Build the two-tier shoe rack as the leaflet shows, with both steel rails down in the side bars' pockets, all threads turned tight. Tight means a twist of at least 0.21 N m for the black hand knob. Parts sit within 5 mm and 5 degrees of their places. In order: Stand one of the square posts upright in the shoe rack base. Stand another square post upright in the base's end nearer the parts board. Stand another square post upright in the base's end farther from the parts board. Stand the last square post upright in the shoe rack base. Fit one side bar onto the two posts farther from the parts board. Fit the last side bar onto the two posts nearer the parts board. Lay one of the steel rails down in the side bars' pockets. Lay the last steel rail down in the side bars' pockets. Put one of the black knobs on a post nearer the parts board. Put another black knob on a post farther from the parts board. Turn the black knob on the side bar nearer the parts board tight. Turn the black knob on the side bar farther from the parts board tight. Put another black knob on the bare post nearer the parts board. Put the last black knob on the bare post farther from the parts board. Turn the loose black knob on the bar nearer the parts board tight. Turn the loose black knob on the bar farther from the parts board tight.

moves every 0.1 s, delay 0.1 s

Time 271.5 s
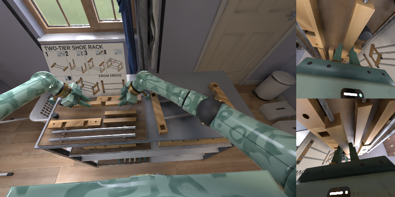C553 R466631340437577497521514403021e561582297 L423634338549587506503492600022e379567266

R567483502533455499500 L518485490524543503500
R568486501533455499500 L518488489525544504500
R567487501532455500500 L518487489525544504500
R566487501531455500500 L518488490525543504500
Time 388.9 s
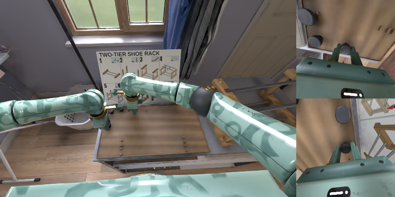C553 R481643332499600499495501600030e544573300 L449643310500600499504499400031e387566277

R500499500500500500490
R500500500500500500490
hold
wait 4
R501483500 L500488499
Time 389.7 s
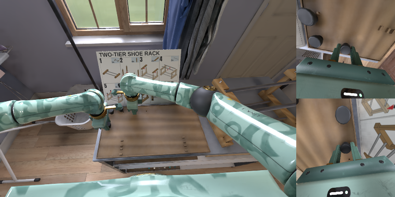C553 R481643332500600499495501600030e544573300 L449643310500600499504499400031e387566277

R504467501500497500500 L501475500501499500500
R520460506502488500500 L506466504502492499500
R536462512504479499500 L511463508502483498500
R549467516505472498500 L516466514502474497500
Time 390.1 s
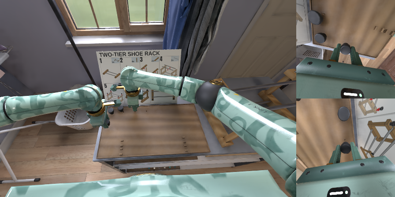C553 R486631334499600502484498599030e555568305 L451633311501600501512501401031e386560279

R555470518506468498500 L520470518503468496500
R556473518506467497500 L522474519504465495500
R556473519506467496500 L522474519504464494500
R557472519506467495500 L522473520503463493500
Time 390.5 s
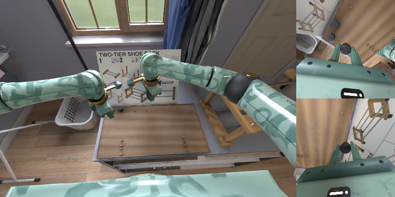C553 R508619341499599510442491581030e577563305 L458620318505600508555504417031e390555285

R557472519506468494500 L522472520503463492500
R557472519507468493500 L522472520503462491500
R556472518507467493500 L522472520502462490500
R555473517506467492500 L523472521502462489500
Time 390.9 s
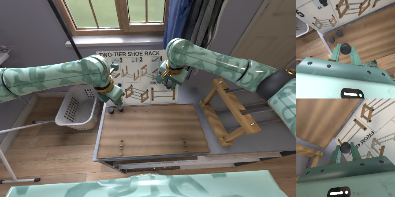C553 R532607349500598520411491545030e595558300 L468609327510598516590498457031e395550291

R556473518506467491500 L523470521501461488500
R555473518506469490500 L523471521501462488500
R555473518506469490500 L523471521500462487500
R555472518506468489500 L524470522500461485500
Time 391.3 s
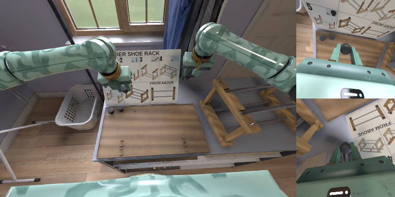C553 R555596357501596528400501500030e609553292 L477597336515596525598482511031e402543296

R554473518506469489500 L524469521500462484500
R554473518506470488500 L523469521499463483500
R551474516506472488500 L521471520499465484500
R542478513505476489500 L518477517499471486500
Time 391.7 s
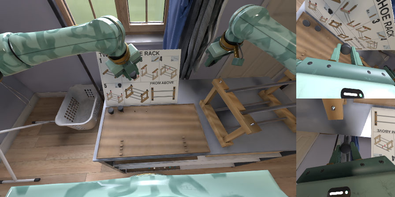C553 R578585365501593537411518458030e617550285 L487585345520592533571463560031e409536300

R532484510504482492500 L514483512499479489500
R518491506502490495500 L507490506499488494500
hold
hold
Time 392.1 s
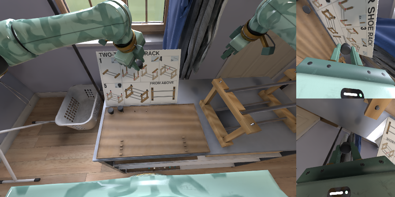C553 R589579368502591541424528441030e619549283 L492579350522590537548457576031e413534301

R499499499
hold
hold
B500499500
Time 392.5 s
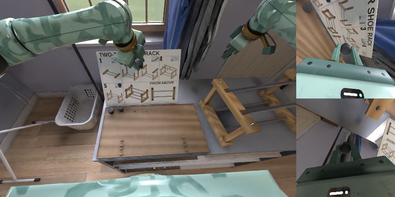C553 R589579368502591541424528441030e619548283 L492579350522590537548457576031e413534301

B499494500
B499488500
B498481500
B498475499
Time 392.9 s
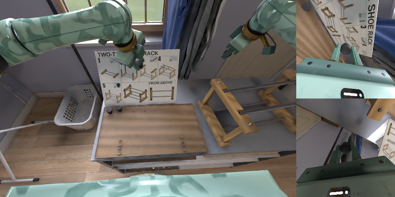C553 R589579368502591541424528441030e619548283 L492579350522590537548457576031e413534301

B497469499
B496463500
B495459500
B495455499
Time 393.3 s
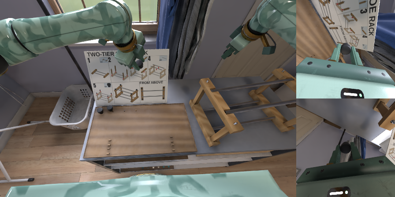C553 R589579368502591541424528441030e619548283 L492579350522590537548457576031e413534301

B495451499
B495448500
B495446500
B495447499
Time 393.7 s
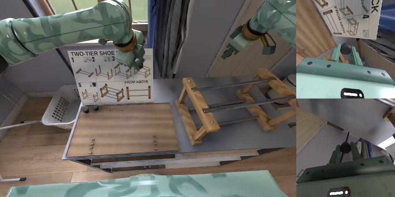C553 R589579368502591541424528441030e618549283 L492579350522590537548457576031e412534301

B494445499
B494447499
B495447499
B495450499
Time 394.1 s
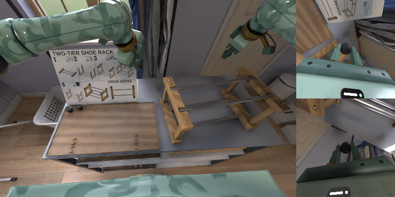C553 R589579368502591541424528441030e619549283 L492579350522590537548457576031e413534301

B495454499
B496457499
B496462500
B497467500
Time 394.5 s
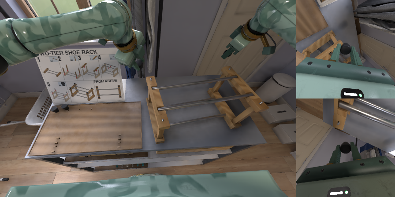C553 R589579368502591541424528441030e619549283 L492579350522590537548457576031e412534301

B497473500
B498478500
B498485500
B499492499
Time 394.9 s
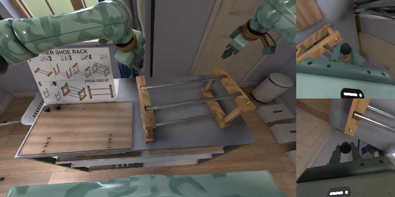C553 R589579368502591541424528441030e618548283 L492579350522590537548457576031e412534301

hold
hold
hold
hold
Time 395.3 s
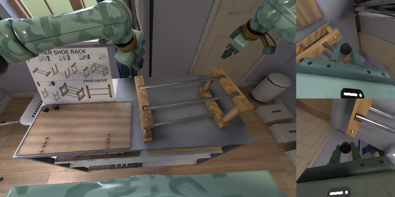C553 R589579368502591541424528441030e619549283 L492579350522590537548457576031e413534301

hold
R500501498493500500500 L499501498493500504500
R499503496485500501500 L497504497486500508500
R498505495478500501500 L497506496480500511500
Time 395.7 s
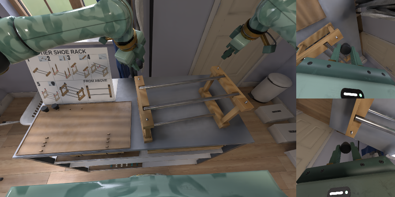C553 R589580368501595532424522439030e616547287 L492580349517594529550467580031e416532302

R498506495476500501500 L496506496479500512500
R498503495479499501500 L497503495481500511500
R498501495485499500500 L497502496486500508500
R499500496492500500500 L499501497492500505500
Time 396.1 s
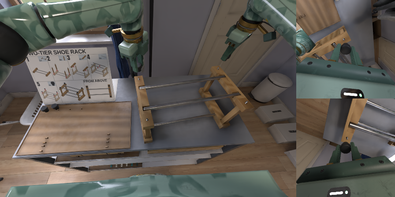C553 R588582366500600503424502434030e606543296 L490582347502600502553497585031e429528304

R500500498497500500500 L499500498
hold
hold
hold
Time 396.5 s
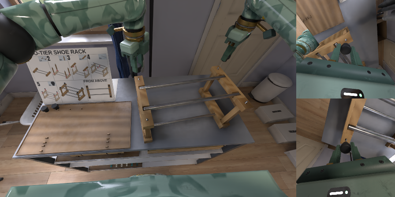C553 R588582365500600500425500434030e605542297 L490582347500600500553500585031e430527305

hold
R499512500 L500512500500501501500
R498524501500501500500 L499524501
R498526501 L499525501500501501500
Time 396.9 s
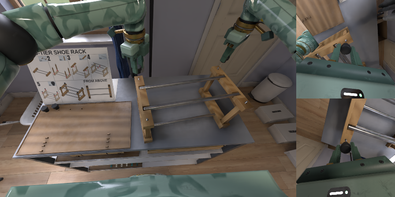C553 R588587366500600500424500435030e605545297 L490587348499600500554501584031e431530305

R499518501 L500518501
R499512499 L500512499500500500500
R499509499 L500509499
R500505499 L500505499
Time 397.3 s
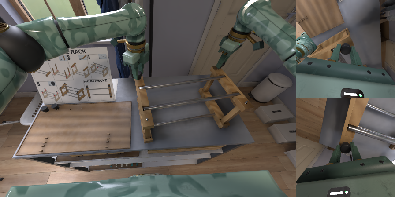C553 R587593366500600500424500435030e605548296 L490593348499600500554501584031e431534305

hold
hold
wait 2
R500501500500524500500 L499500500500524500500
R500502500500548500500 L499502500500548499500
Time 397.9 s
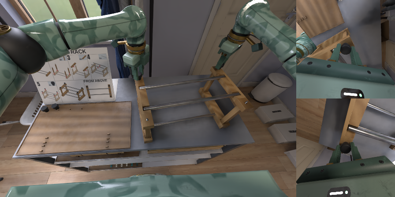C553 R587594366500600500422500437030e605548296 L490593348499600500556501583031e431535305

R500502499500560500500 L499503500500559499500
R500502499500561500500 L499502499501561500500
R500503500499561501500 L500502500501562500500
R500503500499561501500 L500502500500562500500
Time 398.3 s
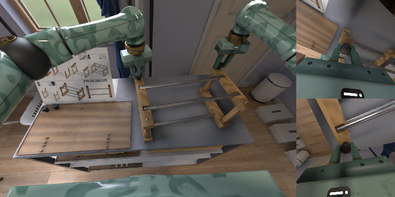C553 R587594366500600500402500518030e606546296 L490594348500600500599500511031e430542305

R499503500499561500500e502491500 L499503500500561500500e503518498
R499503500500562500500 L499503500501561500500
R500503500500563501500 L500503501501562501500
R500503500500562501500 L500503501501562501500
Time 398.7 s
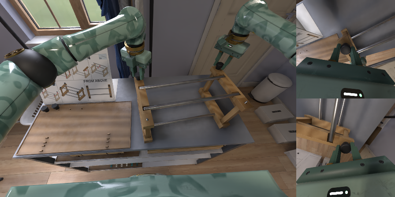C553 R587594366500600500452500588030e606542297 L489594348501600500572499430031e431548305

R500503500500562501500 L499503501501563501500
R500503500500562500500 L499503501501563501500e506517497
R500503500499562500500 L499503501501562501500
R500503500499563501500 L500503501501562500500
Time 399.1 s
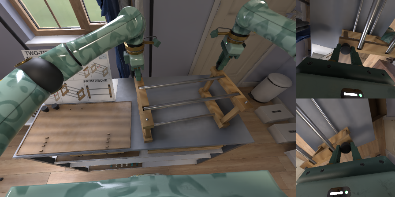C553 R587594366500600500538500592030e607540297 L489594348500600499490499401031e434553304

R500503500500561501500 L500503501501561500500
R500503500500561501500e501491500 L500503501501562500500
R500503500499562501500 L500503500501563500500
R500503500499563501500 L500503500501563500500
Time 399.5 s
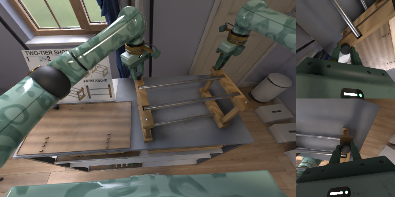C553 R588594366500600501596500528030e607536297 L489594348500600499416500446031e436558303

R499503500499562501500 L501503500501562500500e505509498
R499503500499562501500 L501503500501562500500e502503500
R500503500499562501500 L501503500501561500500
R500503500500563501500 L500503500500563500500e501503499
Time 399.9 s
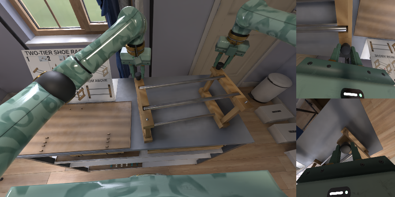C553 R588594366500600500582500443030e606533297 L490594348500600500405500530031e437560302

R500503499500563501500 L500503500500563501500e499499500
R500503500500562501500 L500503500500562501500
R500503500500562500500e498491501 L500503500500562500500
R499503500500553500512 L500503500501554500512
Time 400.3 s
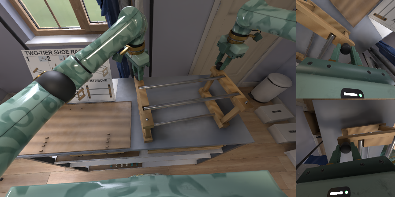C553 R588594366499600500506500400030e605529297 L490594348500600500465500594031e439561302

R500503500500513500500 L500503500500514500500
R500501500500469500500 L500502500500469500500
R500499499500445500500 L499499500500444500500
R499499499501439500500 L500499499500439500500
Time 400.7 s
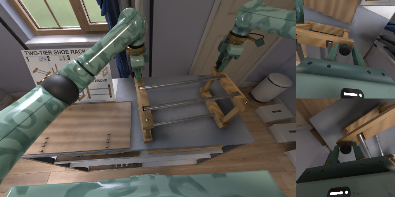C553 R587595366500600499506499400042e606531296 L490595348500600500465500594043e437560301

R500499499501439500500e502506500 L500499499500439500500
R500500500500438500500 L500499499499438500500
R500500500500437500500 L500499499499438500500
R499500499500438500500 L500499500500438500500
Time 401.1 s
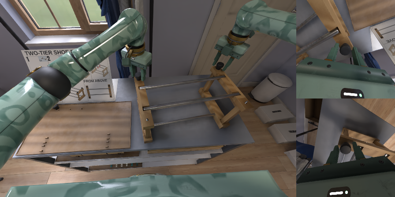C553 R587595366499600500581500442042e606534296 L489595348500600500405500532043e434554303

R500499499501439499500 L500499499500438500500e496490502
R500499499501438499500 L500499499500438500500
R500500499500438499500 L500499499500439499500
R500500499500438500500 L500500500499438499500
